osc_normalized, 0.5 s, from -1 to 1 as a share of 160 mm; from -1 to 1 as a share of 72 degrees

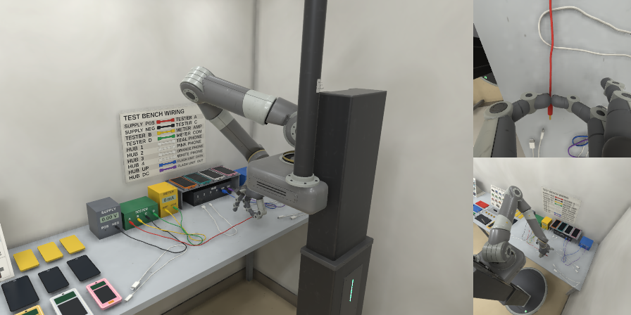R 365 -92 46, 5 -1 -100, 99 -16 5, 0, tips 0 -14 157, 30 98 175, 0 8 158, -30 100 174. Base. Camera -559 854 721, 71 -64 -30, -67 -74 1

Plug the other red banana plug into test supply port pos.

[0.019, 0.037, 0.070, 0.000, 0.000, 0.014, 1.00, 0.000, 0.016, -0.005, 0.000, -0.004, 0.004, 0.000, -0.015, 0.000, 0.000, -0.010, 0.003, 0.000, 0.000, 0.000]
